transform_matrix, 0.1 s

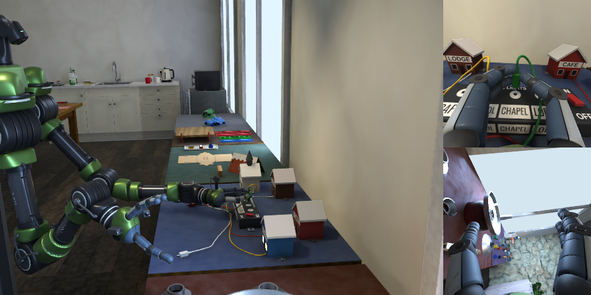R 455 -595 222, 70 -70 12, -8 8 99, 126, tips 0 -75 146, 12 74 147, -12 74 147. L 833 -82 83, 98 -18 2, -18 -98 -4, 6, tips 0 11 144, 12 -10 146, -12 -13 147. Camera 369 -1472 622, 25 94 -23, 96 -26 -2
right matrix: 0.706 -0.084 0.703 0.455 0.708 0.081 -0.702 -0.595 0.002 0.993 0.117 0.222; gripper: 0.126; thumb: 0.000 -0.075 0.146; index: 0.012 0.074 0.147; middle: -0.012 0.074 0.147
left matrix: -0.024 -0.183 0.983 0.833 -0.035 -0.982 -0.184 -0.082 0.999 -0.039 0.017 0.083; gripper: 0.006; thumb: 0.000 0.011 0.144; index: 0.012 -0.010 0.146; middle: -0.012 -0.013 0.147

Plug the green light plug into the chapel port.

right matrix: 0.706 -0.084 0.703 0.456 0.708 0.082 -0.702 -0.595 0.002 0.993 0.118 0.222
left matrix: -0.025 -0.184 0.983 0.833 -0.035 -0.982 -0.185 -0.083 0.999 -0.039 0.019 0.083; gripper: 0.000; thumb: 0.000 -0.009 0.133; index: 0.012 0.008 0.138; middle: -0.012 0.006 0.139
